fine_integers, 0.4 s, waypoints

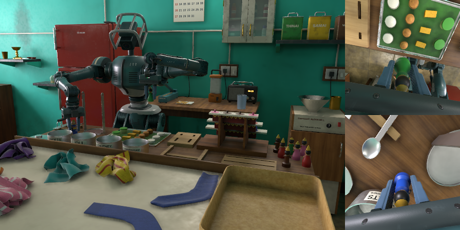R 542 -89 38, 0 -1 -100, -81 58 -1, 34. L 361 287 213, 0 0 -100, 0 -100 0, 34. Base. Camera 1822 944 475, -92 -33 -22, -34 94 1
54195,-8942,3843,-14374,27918,-127,3419,36090,28714,21257,31403,-63,-33,3404,0,0,0

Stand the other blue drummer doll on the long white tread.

51334,-5072,19068,-20384,23861,-87,50,36083,28716,21271,31403,-62,-30,58,0,-16,0
